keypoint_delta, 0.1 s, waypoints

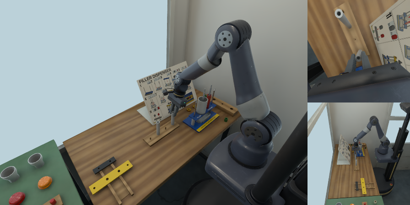R 96 672 753, -21 97 -14, -55 0 84, 19. Base. Camera 778, -2 62 79, 100 3 0

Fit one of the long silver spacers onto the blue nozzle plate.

R532377514497501504502501497 B500500500
